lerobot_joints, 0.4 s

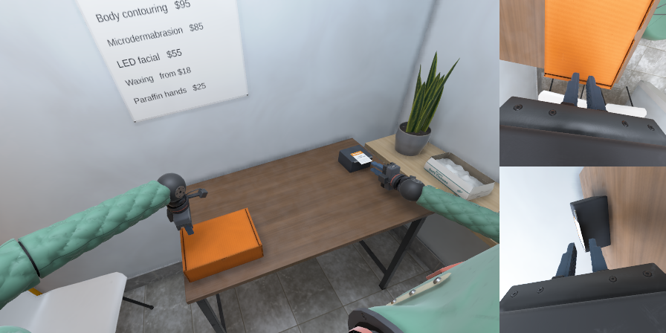R joints -15 45 -3 109 -28 -21 163, 699 -535 82, 98 -8 -19, -18 2 -98, 23. L joints 87 61 -106 114 80 -73 -40, 677 328 176, 0 0 -100, -100 9 0, 14. Torso joints 816. Base. Camera 100 245 856, 74 -22 -64, -37 -92 -12
{"right_j1.pos": -15.4, "right_j2.pos": 44.8, "right_j3.pos": -2.8, "right_j4.pos": 108.6, "right_j5.pos": -28.4, "right_j6.pos": -20.6, "right_j7.pos": 162.7, "right_grip.pos": 21, "left_j1.pos": 86.8, "left_j2.pos": 60.5, "left_j3.pos": -106.3, "left_j4.pos": 113.8, "left_j5.pos": 80.2, "left_j6.pos": -73.3, "left_j7.pos": -40.1, "left_grip.pos": 13, "t1.pos": 815.5, "forward.pos": 0.0, "left.pos": 0.0, "turn_left.pos": 0.0}

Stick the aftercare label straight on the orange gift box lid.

{"right_j1.pos": -14.5, "right_j2.pos": 41.9, "right_j3.pos": -1.4, "right_j4.pos": 107.4, "right_j5.pos": -27.6, "right_j6.pos": -18.6, "right_j7.pos": 159.1, "right_grip.pos": 21, "left_j1.pos": 86.8, "left_j2.pos": 60.5, "left_j3.pos": -106.3, "left_j4.pos": 113.8, "left_j5.pos": 80.2, "left_j6.pos": -73.3, "left_j7.pos": -40.1, "left_grip.pos": 13, "t1.pos": 815.5, "forward.pos": 0.0, "left.pos": -0.1, "turn_left.pos": 0.0}
